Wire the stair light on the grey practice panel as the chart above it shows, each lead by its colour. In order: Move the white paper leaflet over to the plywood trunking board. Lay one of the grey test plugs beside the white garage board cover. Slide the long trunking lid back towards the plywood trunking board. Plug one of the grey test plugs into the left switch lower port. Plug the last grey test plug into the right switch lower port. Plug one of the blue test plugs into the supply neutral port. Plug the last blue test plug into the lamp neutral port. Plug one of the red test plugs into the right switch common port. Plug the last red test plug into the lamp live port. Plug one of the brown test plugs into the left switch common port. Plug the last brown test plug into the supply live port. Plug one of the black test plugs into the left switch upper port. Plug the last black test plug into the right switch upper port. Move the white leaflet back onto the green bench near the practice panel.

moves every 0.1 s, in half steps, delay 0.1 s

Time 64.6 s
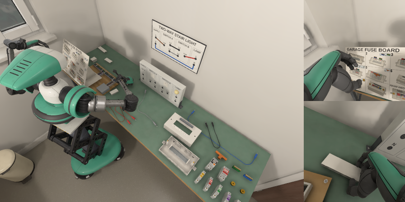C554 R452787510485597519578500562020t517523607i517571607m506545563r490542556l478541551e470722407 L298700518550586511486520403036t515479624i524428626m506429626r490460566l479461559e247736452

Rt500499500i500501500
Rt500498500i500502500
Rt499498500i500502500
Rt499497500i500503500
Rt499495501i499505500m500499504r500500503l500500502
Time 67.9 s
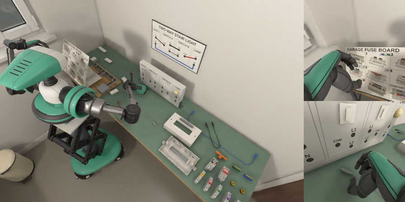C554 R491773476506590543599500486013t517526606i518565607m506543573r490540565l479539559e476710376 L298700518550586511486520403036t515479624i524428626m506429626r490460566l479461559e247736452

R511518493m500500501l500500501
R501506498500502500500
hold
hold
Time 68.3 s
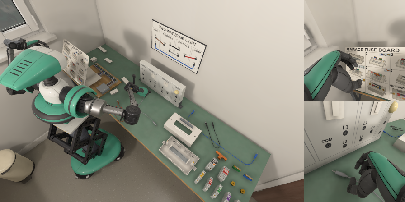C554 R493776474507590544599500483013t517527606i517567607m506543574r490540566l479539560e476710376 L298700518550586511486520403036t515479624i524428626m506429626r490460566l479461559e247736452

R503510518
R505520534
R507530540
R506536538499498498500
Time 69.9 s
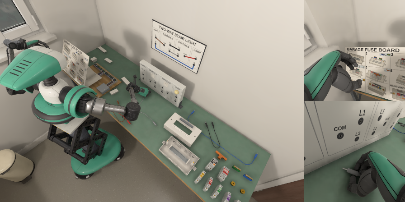C554 R494787484507590544599500484008t518530607i518564608m506543574r490540566l479539560e475717387 L298700518550586511486520403036t515479624i524428626m506429626r490460566l479461559e247736452

Rt499502500i500495500
Rt499503500i500495500
Rt499503500i500495500
Rt499503500i500497500
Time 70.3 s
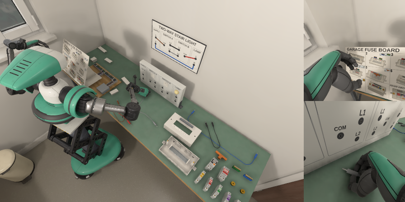C554 R494787484507590544599500484002t518533607i518558608m506543574r490540566l479539560e475717387 L298700518550586511486520403036t515479624i524428626m506429626r490460566l479461559e247736452

Rt500502498i501497498m500500499r500500499l500500499
Rt500506496i501493496m500500497r500500497l500500497
Rt501510494i502490494m500500497l501500497
Rt501509495i502491495m500500497r500500497
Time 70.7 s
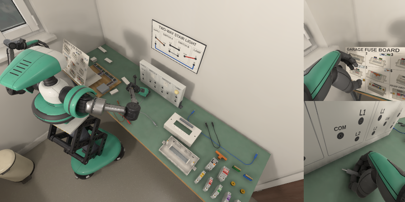C554 R494788484507590543599500484000t518534606i519556607m506543572r490540564l478539558e475717387 L298700518550586511486520403036t515479624i524428626m506429626r490460566l479461559e247736452

R499496498t501510495i502490495m500500497r500500497l501501498
R499490498m500500497r500500497l501500498
R500478500t500509497i501491496m500500497r500500497l500500498
R500470500t500505498i500494497m500500497r500500497l500500498
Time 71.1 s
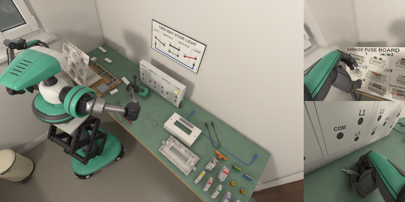C554 R494786484507590543599500484000t518535606i519556608m506543568r490540561l479540555e475717386 L298700518550586511486520403036t515479624i524428626m506429626r490460566l479461559e247736452

R500464500t501504498i501496498m500500497l500500498
R498466501m500500497r500501497l500501498
R500478500l500501498
Rt500504498m500501498
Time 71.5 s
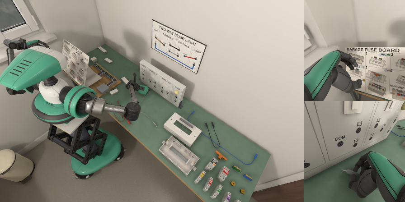C554 R494780484507590543599500484000t518534606i519556608m506544564r491541557l479540552e476715385 L298700518550586511485520403036t515479624i524428626m506429626r490460566l479461559e247736452

Rr499501499l500501499
hold
R500496500
R501480496499506504500i500495497r500502499
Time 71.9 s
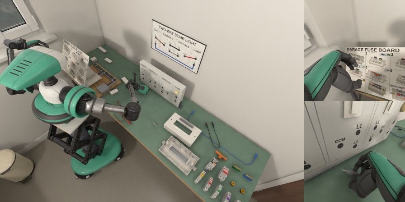C554 R494779484507590543599500484001t518534606i519556608m506545563r490542556l478541551e476714385 L298700518550586511486520403036t515479624i524428626m506429626r490460566l479461559e247736452

R503466487501512510500
R506470478503522518500
R507482471505532526500
R508490467508538531500
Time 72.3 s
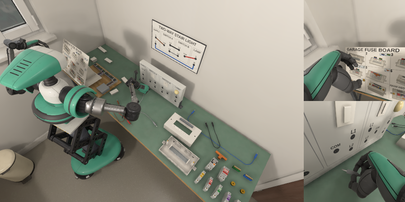C554 R495774480504590544596510472001t518534606i519556608m506545563r490543556l478542551e476712382 L298700518550586511486520403036t515479624i524428626m506429626r490460566l479461559e247736452

R507494465511540532500
R509494464513542532500
R509494466514540529500
R516496475516538527500
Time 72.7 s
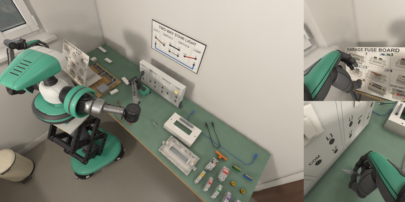C554 R496772474498586551581531450001t518534606i519556608m506545563r490543556l478542551e476710379 L298700518550586511485520403036t515479624i524428626m506429626r490460566l479461559e247736452

R522502488515532523500
R526506503511522516500
R527508515504512507500
R516506514501504502500
